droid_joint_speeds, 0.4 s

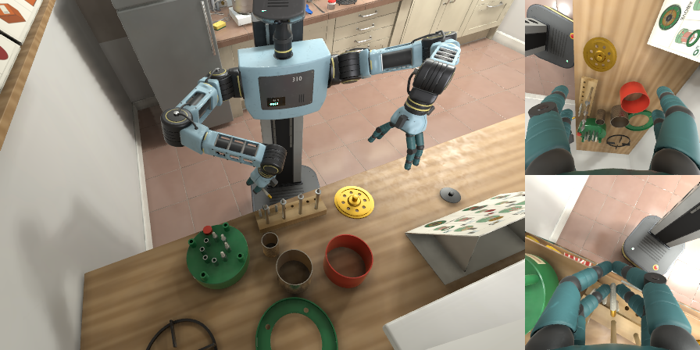R joints 99 32 -105 105 -73 100 120, 370 -147 864, -32 -27 -91, -65 76 0, 0, tips 18 -7 130, 19 6 130, -19 12 131, -19 -10 131. L joints 132 63 -110 103 -63 93 67, 453 261 1050, 9 -18 -98, 89 45 0, 112, tips 19 66 131, 19 -66 131, -19 -66 131, -19 66 131. Torso joints 606. Base. Camera 967 -118 1650, -63 -1 -78, 10 99 -9

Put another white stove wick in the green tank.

[-0.08, 0.11, -0.05, -0.44, 0.34, 0.17, 0.30, 1.00, 0.000, 0.000, 0.000, 0.000, 0.000, 0.000, 0.000, 0.000, 0.000, 0.000, 0.000, 0.000, 0.00, 0.00, 0.00, 0.00, 0.00, 0.00, 0.00, 0.00, 0.000, 0.000, 0.000, 0.000, 0.000, 0.000, 0.000, 0.000, 0.000, 0.000, 0.000, 0.000, 0.000, 0.000, 0.000, 0.000]
